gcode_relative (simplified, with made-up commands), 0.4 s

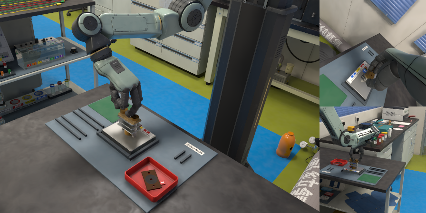R 580 -16 115, 0 0 -100, -22 97 0, 28, tips 19 31 149, 31 79 150, 8 79 150, -13 48 80. Base. Camera 1066 584 641, -61 -57 -56, -71 70 8

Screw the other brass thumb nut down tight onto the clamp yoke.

G91 G1 X-0.6 Y0.9 Z-0.9 A0.0 B0.0 C0.0 S16.4
M100 (thumb) 0.3 2.7 -0.3
M100 (index) 0.0 -6.1 0.1
M100 (middle) 0.1 -5.2 -0.2
